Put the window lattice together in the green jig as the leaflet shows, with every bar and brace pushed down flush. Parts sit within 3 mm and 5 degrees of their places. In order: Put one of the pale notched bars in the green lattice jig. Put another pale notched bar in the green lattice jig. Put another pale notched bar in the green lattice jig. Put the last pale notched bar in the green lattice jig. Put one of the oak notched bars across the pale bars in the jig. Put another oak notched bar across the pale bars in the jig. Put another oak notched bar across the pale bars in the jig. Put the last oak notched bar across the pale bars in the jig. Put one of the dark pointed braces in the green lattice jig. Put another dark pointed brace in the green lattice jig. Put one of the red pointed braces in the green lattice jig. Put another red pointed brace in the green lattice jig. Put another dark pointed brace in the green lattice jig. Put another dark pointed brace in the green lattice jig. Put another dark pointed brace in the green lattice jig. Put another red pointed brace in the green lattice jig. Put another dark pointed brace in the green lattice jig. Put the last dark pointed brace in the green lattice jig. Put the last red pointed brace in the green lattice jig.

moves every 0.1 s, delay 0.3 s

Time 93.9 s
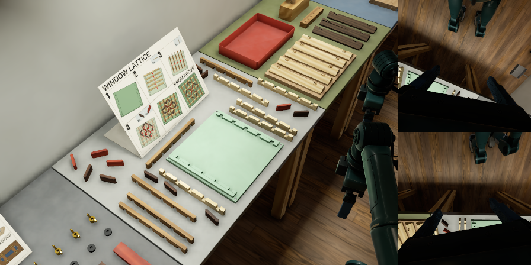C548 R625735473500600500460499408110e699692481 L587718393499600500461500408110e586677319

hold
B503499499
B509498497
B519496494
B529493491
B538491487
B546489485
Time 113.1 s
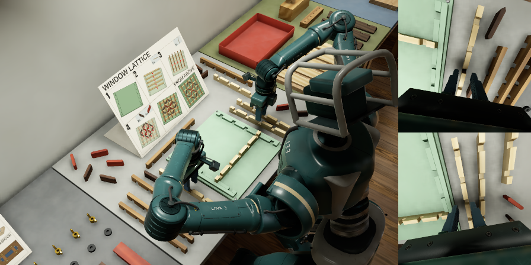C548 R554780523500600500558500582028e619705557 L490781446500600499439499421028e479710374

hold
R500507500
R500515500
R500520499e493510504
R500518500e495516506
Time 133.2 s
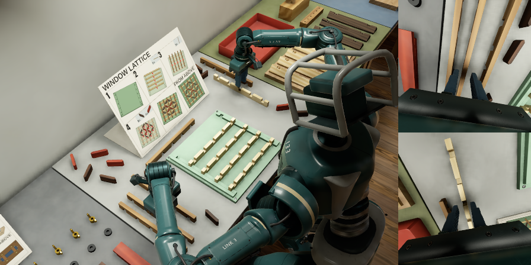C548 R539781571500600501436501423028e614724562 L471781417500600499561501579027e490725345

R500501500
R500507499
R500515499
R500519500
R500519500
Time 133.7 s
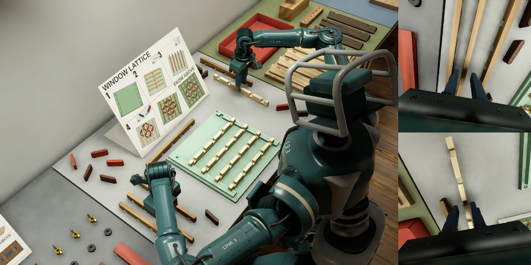C548 R539782571500600501436501423028e614724562 L471781417500600499561501579027e490725345

R500515500
R500511500
R500506500
R500503500
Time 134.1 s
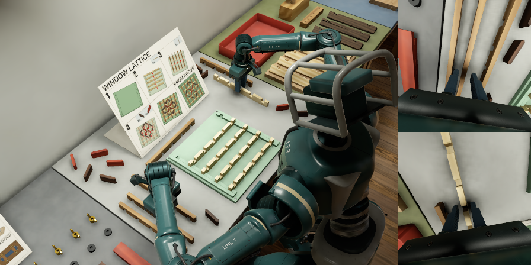C548 R539789571501600501436501423028e614727562 L471781417500600499561501579027e490725345

hold
R500500501500500500472
R500500500
hold
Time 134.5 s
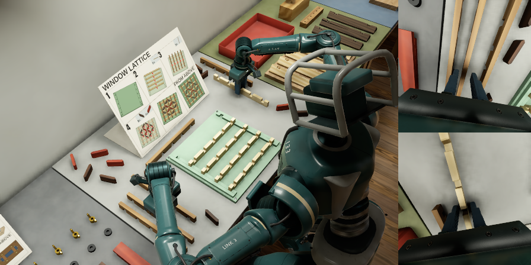C548 R539791571500600501436501423028e614728562 L471781417500600499561501579027e490725345

hold
hold
hold
hold
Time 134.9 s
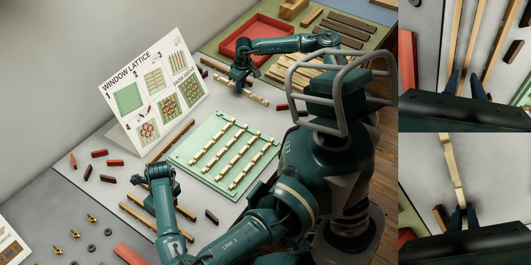C548 R539791571501600501436501423012e614728562 L471781417500600499561501579027e490725345

R500495500
R500489500e500492499
R500478500
R498471498500502500500
R492474489500508500500
R486483478500515499500
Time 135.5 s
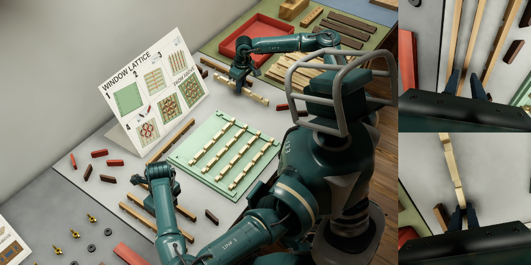C548 R539788571501600501436501423012e614725562 L471781417500600499561501579027e490725345

R483489473500518499500
R482492473500519500500
R482494472500519500500
R482495472500519500500
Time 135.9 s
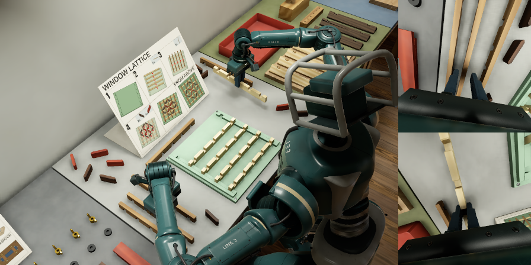C548 R536779565501600501426502433012e610722561 L471781417500600499561501579027e490725345

R482495472501519500500
R483496473501519500500e481491494
R483496473501519500500e480491493
R482497473500519500500e479492492
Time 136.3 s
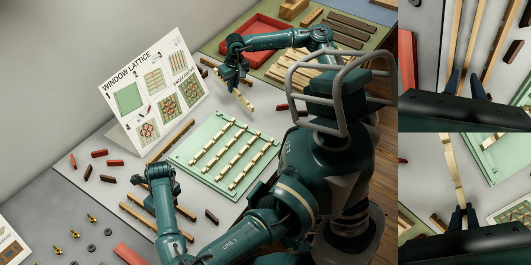C548 R528776554501600501410502456012e602719559 L471781417500600499561501579027e490725345

R482498473500519500500
R483498473500519500500
R483498473501519501500
R482498473501519501500
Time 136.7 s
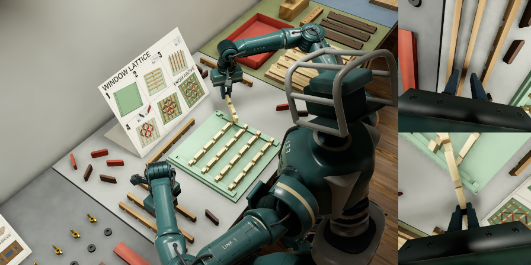C548 R521775542502600502402502482012e593716556 L471781417500600499561501579027e490725345

R482498473501519500500
R482499473500518500500
R483500472501519500500
R483501472501519501500
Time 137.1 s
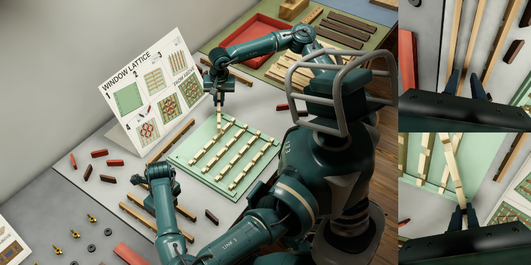C548 R513774531502600503400502509012e583714551 L471781417500600499561501579027e490725345

R482501473501519501500
R482502474500519501500
R484504475500518500500e479496482
R486505477501516500500
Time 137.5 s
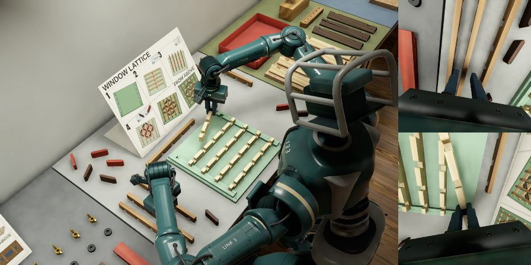C548 R506774519502600504407501536012e574713545 L471781417500600499561501579027e490725345

R489505483501511500500
R493506490500507501500
R497504496
R500502499500501500500
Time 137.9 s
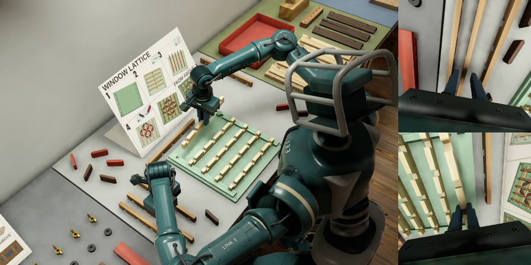C548 R500776509503600504418500557012e566712538 L471781417500600499561501579027e490725345

hold
R500500500
R500500500 L500501500
R500506499 L500506500
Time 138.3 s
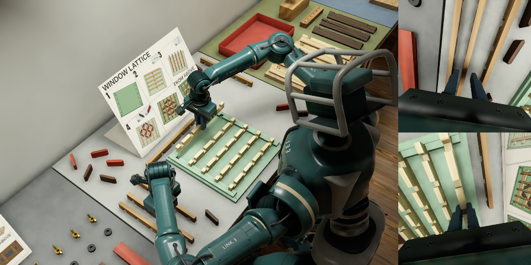C548 R499777508503600504421500561012e565713537 L471781417500600499561501579027e490725345

R500512499 L500512501
R500517499 L500516501
R499516499 L500516500
R499514498 L500513500
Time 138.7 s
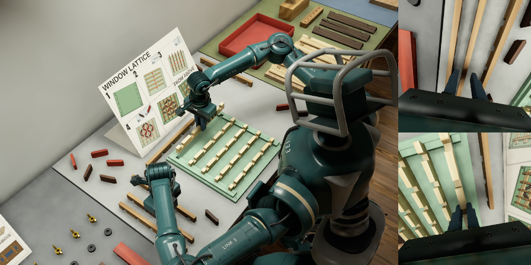C548 R499780507503600504421500561012e565714538 L471783417500600499561501579027e490726345

R498510497 L500509500
R498508498499500501500 L500505500
R499507499498500502500 L500502500501499500472
R500507500498500502500
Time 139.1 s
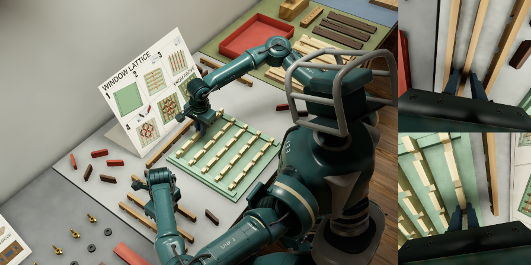C548 R498786507503600504421500561012e563717537 L471789417500600499561501579027e489727345

R501506500498500502500 L500500500500500500500
R501504501
hold
hold
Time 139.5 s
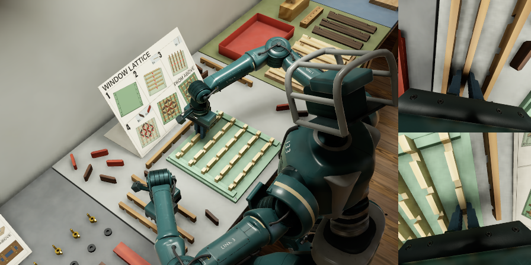C548 R498788506500600501421499561012e565718539 L471789417500600500561500579012e490727345

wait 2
R500502501500500500510 L500495500
L500489500
R500501501 L500478501
R500498500 L503470504
R500494500 L515471517
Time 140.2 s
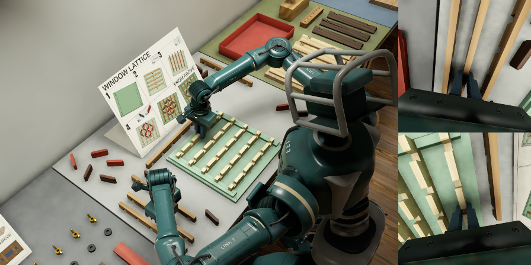C548 R498789507500600501421499561020e565719539 L471787417500600500561500579011e490727345

R500490500 L527478532
R497482500 L534486541
R491476500500499500506 L536490542
R475480499 L537493543
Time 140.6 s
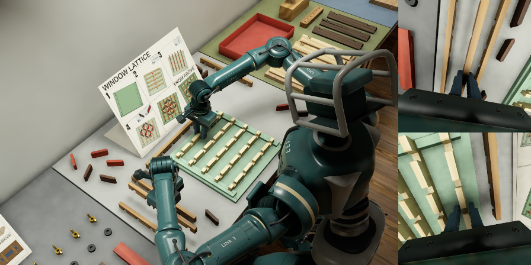C548 R498786507500600501421499561022e565718539 L476776424500600500561500579011e487721350

R461490499500499499500 L537495543
R455500498500498499500 L537498544
R458503499 L536500543e494479554
R470505499 L535503541e498482554
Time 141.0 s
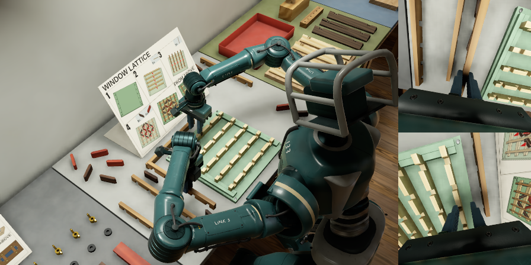C548 R489779506500600501420500560028e559717533 L491773442500600499561501579011e480711368

R482506500 L531505537
R492505500 L522508526
R497502500 L512508515
L504505506
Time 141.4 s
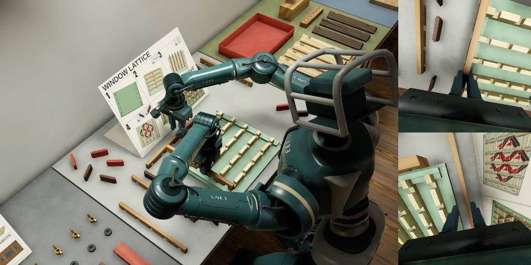C548 R476781506501600501419500559028e550722520 L505774458500600499561501579011e478704390

hold
L500500501
hold
R500501500 L500501500
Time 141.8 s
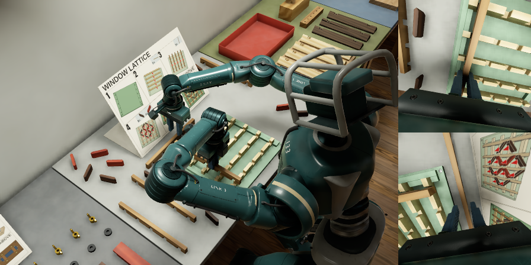C548 R475781506500600501419500559028e549722519 L509776462500600500561500579011e478704396

R500506500 L500505500
R500512500 L500510500
R500516500 L500514500
R500516500 L500515500
R500513500 L500513500
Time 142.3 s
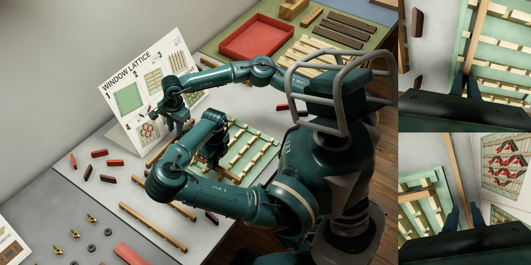C548 R475783506500600501419499559028e549724520 L509778463500600500561500579011e478705396

R500509500 L500511500
R500505500 L500509500
R500502500500499500472 L500509500
R500501500 L500507500
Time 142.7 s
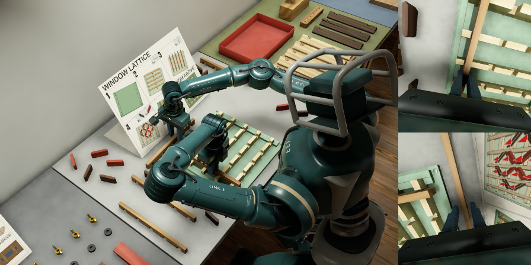C548 R475789506500600501419500559028e549726520 L509784462500600500561500579011e477708398

L500505500
hold
hold
hold
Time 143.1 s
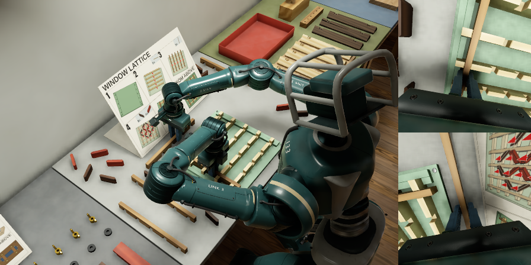C548 R476789506500600501419500558012e549727520 L509786463500600500561500579011e477709398

hold
R500495500 L500502500500500501510
R500488500
R501477500500501500500 L500501500
R503471500500503500500 L500498500
R511474498500509500500 L500494500
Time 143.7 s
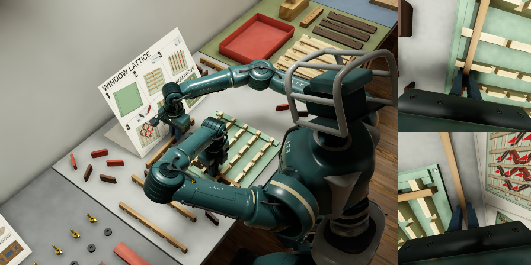C548 R476788506500600501419500558011e549726520 L509786463500600500561500579016e477709399

R520482497499516500500 L499490499
R525490496499519500500 L493482495
R526493496500520500500e518483519 L486477488500500500507e503492476
R526494495500520499500 L474481479e501498462
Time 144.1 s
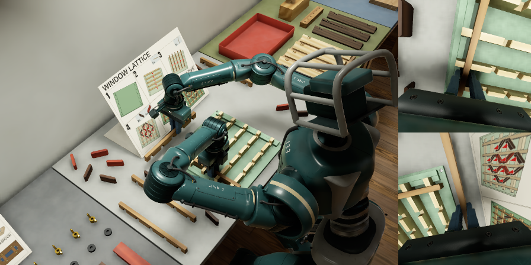C548 R478778505500600501424499565011e553719524 L509785462499600500561500579021e477708398

R525495495500520499500 L465488471e501505454
R525496496500520499500 L460494467e502512451
R525497496500519500500 L459496467500499500500e505513453
R526497496500519500500 L459498467
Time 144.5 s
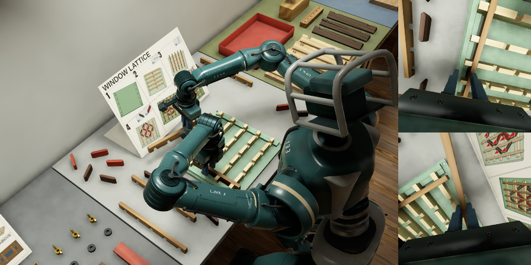C548 R489775504500600501446499584011e560712531 L501777456499600500561500579028e478707384

R525497496499520500500 L459499467
R525497495499520499500 L459501466
R525498495500520499500 L459502466
R525499495500520499500 L459503467
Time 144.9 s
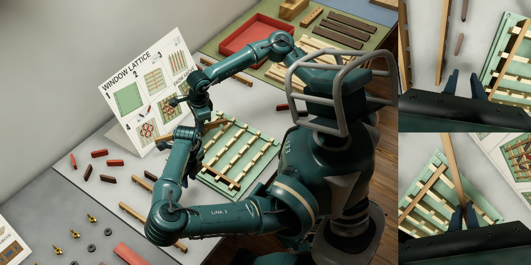C548 R501774502499600500475499597011e567708537 L482776440500600500560500580028e480714365

R525499496500520500500 L459504467e510511478
R526499496500519500500 L462506469499499500500
R526499496500519500500 L467508473
R525500496500520499500 L476509481
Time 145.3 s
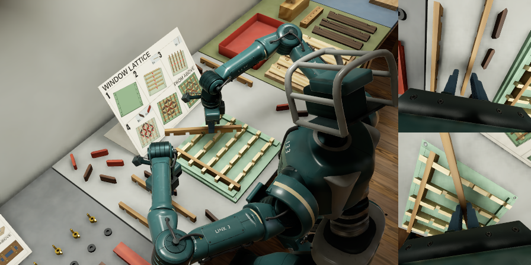C548 R510773500500600500500500600011e573704540 L467777428500600500560500580028e485721353

R525501496500520499500 L486508489
R526502495500520499500 L494505495500500501500
R525502496500519500500
R523504496500518500500
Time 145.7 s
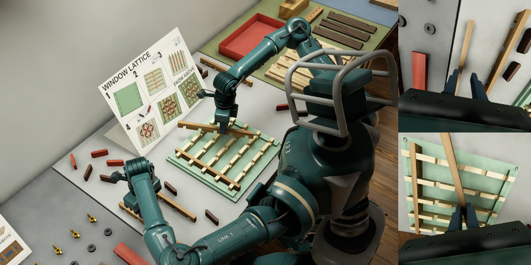C548 R520773498500600500528500596011e580700543 L455780417500600499560500580028e486724350

R521505497500517500500e512491501
R516506497500512500500
R510505498500507500500
R504504499500503499500
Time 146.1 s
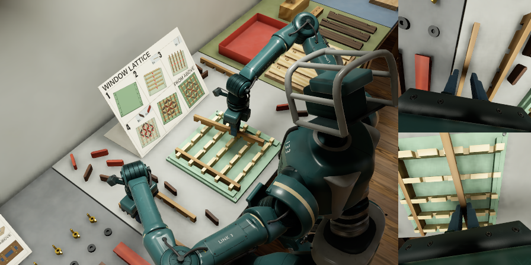C548 R530774497500600500553500585011e586697544 L454781417500600499560501580028e487724349

hold
R500500500
hold
R500501500 L500501500
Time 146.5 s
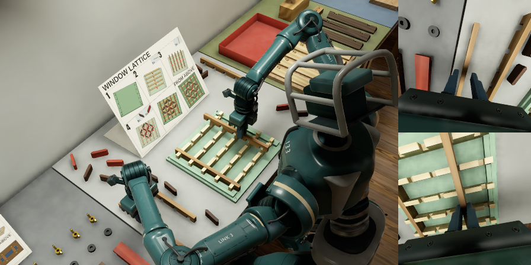C548 R534776496501600500561500580011e586696544 L454781417500600499560501580028e487724349

R500505500 L500506500
R501510500500501501500 L500512500
R501514500 L500516500
R500515501 L500516500
R500514500 L500513500
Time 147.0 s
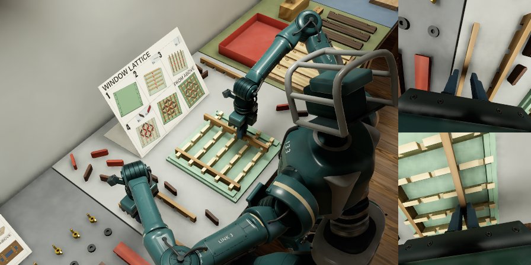C548 R534778496501600500561500580011e586697544 L454783417499600499560501580028e487725349

R500511500 L500509500
R500509500 L500505500
R500509500 L500503500500500500472
R500508500
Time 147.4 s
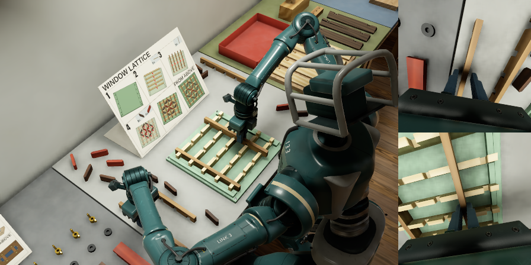C548 R534783496500600500561500579011e584699545 L454788417500600499560501580028e486726350

R500505500
R500503500500500500500
hold
hold
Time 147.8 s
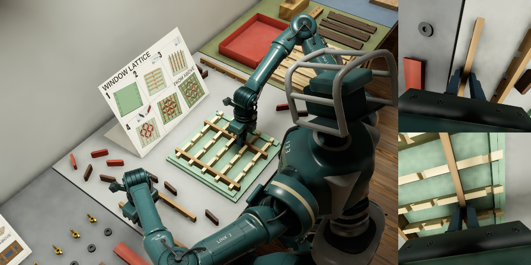C548 R534786496500600500561500579011e583700545 L454790417500600499560501580014e486726350

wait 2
R500503500500500500510 L500495501
R500502500 L500488501
R500501500 L501478501
R500498500 L504471504
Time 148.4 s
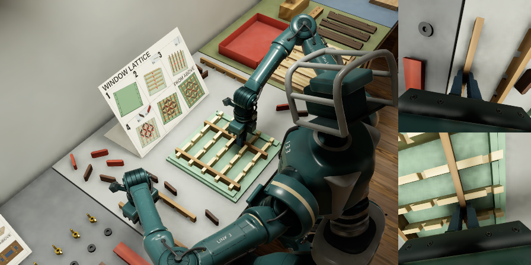C548 R534787496500600500561500579014e583700545 L455789417500600499560501580011e486726350

R500493500 L515473518e496485510
R500488502 L527480533
R500482511 L534487542
R499479522500500500507 L536491544
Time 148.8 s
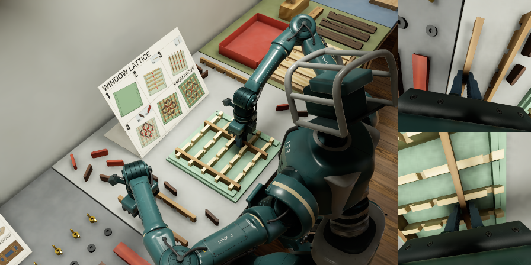C548 R534786496500600500561500579021e583700545 L457779420499600500559501580011e486723351

R498482537 L536494544e489481535
R498488549 L536495544e491479537
R499494556 L535496543501501499500
R499496557 L535496543
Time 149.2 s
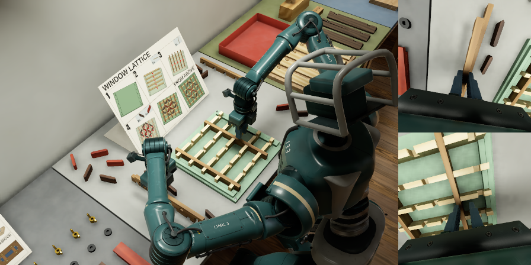C548 R534778505500600500561500579028e591699548 L471775438499600499559501580011e481715364

R498498557e522509510 L535498544
R498498556e517509508 L536499544500500500500
R498499557e514509507 L536500544
R498500556e510509506 L535501543500501500500
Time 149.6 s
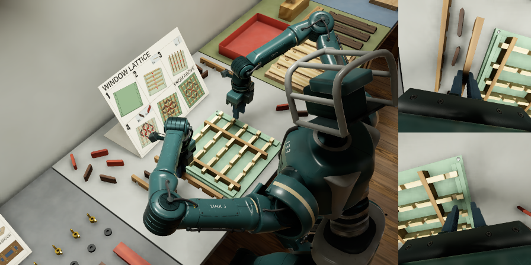C548 R533776528500600500561500579028e602704554 L485773456500600500560500580011e478708382

R499501556501501500500 L532504541
R498501557 L530506536
R498502556 L521507525
R498502556 L512506515
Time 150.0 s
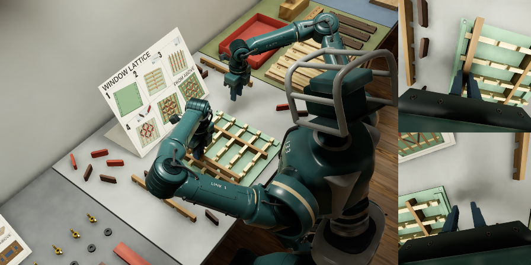C548 R533776552500600500562500579028e607708557 L500774474499600499561501579011e479704404

R498503556 L505504507
R498504556
R497506552
R497507546
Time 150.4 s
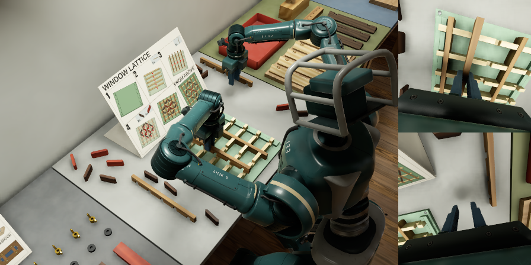C548 R532777576501600500562499579028e605712558 L506776482500600500561500579011e481705414

R498508533
R498507520
R498504508
R499502502
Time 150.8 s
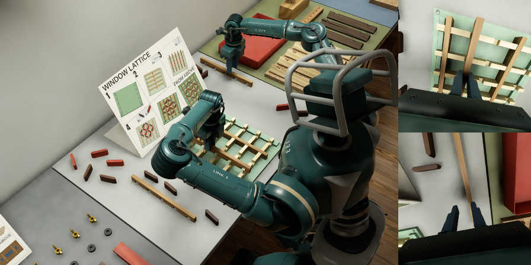C548 R532780594501600500562499579028e597718558 L506776482500600500561500579011e481705414

hold
R500500500500501500500
hold
hold
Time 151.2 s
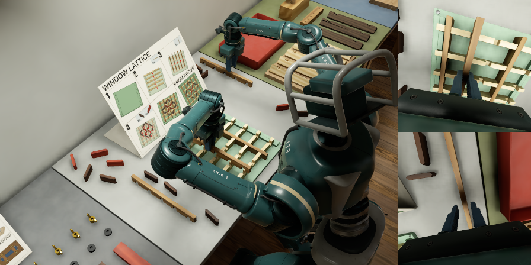C548 R531781596501600501562499579028e596719558 L506776482500600500561500579011e481705413

L500505500
L500510500
L500515500
L500515500
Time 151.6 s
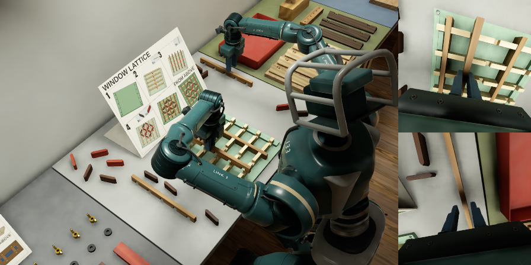C548 R531781596501600501562499578028e596719558 L506777482500600500561500579011e481705414

L500513500
L500511500
L500510500
L500509500
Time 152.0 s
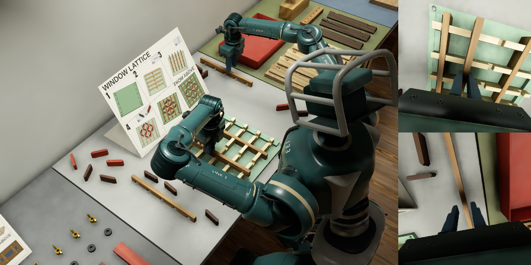C548 R531781596501600501562499578028e596719558 L506783482500600500561500579011e480707415

L500506500
L500504500
L500503500
hold
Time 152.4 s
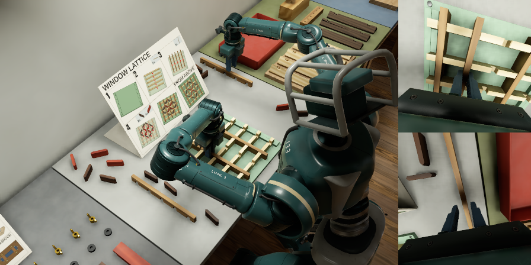C548 R531781596501600501562499578028e596719558 L506786482500600500561500579011e480709416

hold
L500502500500500500510
hold
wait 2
L500499499
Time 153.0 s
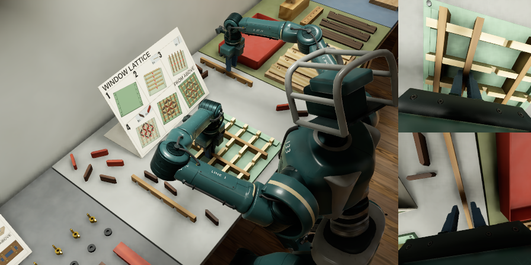C548 R531781596501600501562499578028e596719558 L506787482500600500561500579017e480709416

hold
L500496500
L500492500
L497485498
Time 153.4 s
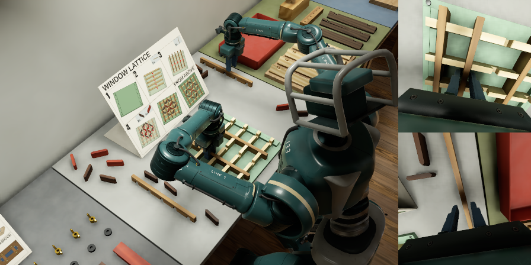C548 R531781596501600501562499578028e596719558 L506787482500600500561500579021e480709415

L491478493e501488486
L481477485500500500507
L470484475
L462491469
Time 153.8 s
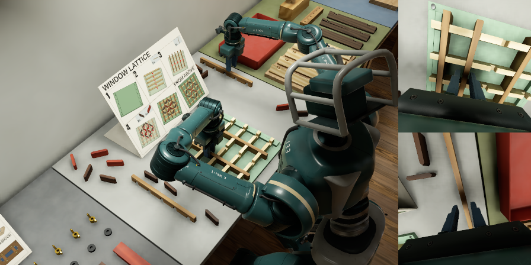C548 R531781596501600501562499578028e596719558 L505781481500600500561500579021e480707413

L459495466
L460498466
L460500466
L459501466e500508462
